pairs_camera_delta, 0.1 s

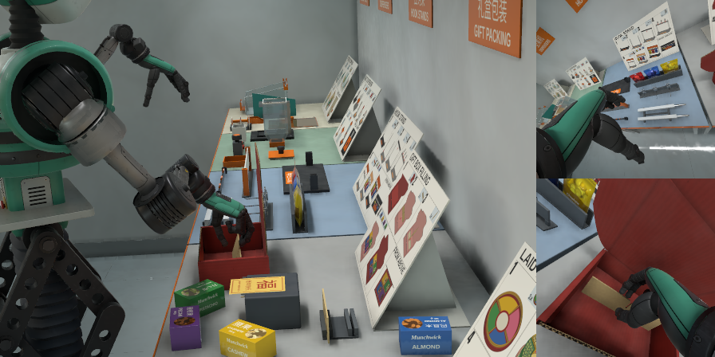R -86 153 1848, 8 96 27, 99 -10 5, 27, tips 15 26 124, 24 67 126, 6 68 126, -9 41 66, -21 39 59. L -286 -220 2110, 6 96 26, -90 16 -40, 96, tips 15 12 123, 21 -106 124, 4 -106 125, -13 -107 122, -28 -104 102. Base. Camera 697, -6 -96 -26

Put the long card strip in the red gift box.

R: position x=+0 y=-6 z=-1 rotation rx=-0.1 ry=+0.0 rz=+0.1 grip=-1 thumb thumb_x=+0 thumb_y=-1 thumb_z=+0 index index_x=+0 index_y=+0 index_z=+0 middle middle_x=+0 middle_y=+0 middle_z=+0 ring ring_x=+0 ring_y=+0 ring_z=-1 little little_x=+0 little_y=+1 little_z=+0 | L: position x=+0 y=+0 z=+0 | base forward=+0 left=+0 turn_left=+0.0
